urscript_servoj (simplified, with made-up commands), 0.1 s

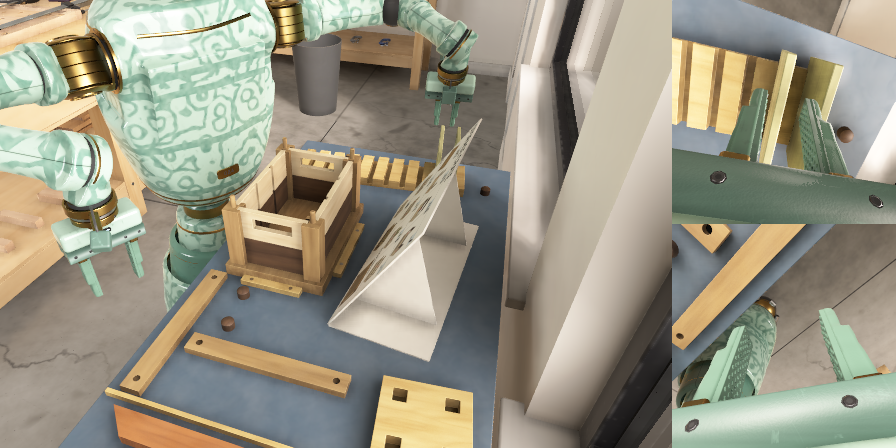R joints 123 72 -120 117 -117 97 13, 421 -362 155, 0 -1 -100, -1 -100 1, 56. L joints 106 79 -100 104 126 -122 12, 413 484 162, -13 18 -98, 82 58 0, 27. Torso joints 293. Base. Camera 1066 -485 682, -59 54 -60, 67 74 0
right: servoj([2.1498, 1.2633, -2.0896, 2.0422, -2.0348, 1.6991, 0.2326])
right: rq_move(126)
left: servoj([1.8571, 1.3708, -1.7407, 1.8094, 2.2075, -2.1234, 0.2040])
left: rq_move(192)
set_torso([0.293])
set_base([0.000, 0.000, 0.0000])

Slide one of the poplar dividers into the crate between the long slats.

left: servoj([1.7905, 1.3744, -1.7446, 1.8137, 2.1165, -2.0158, 0.1544])
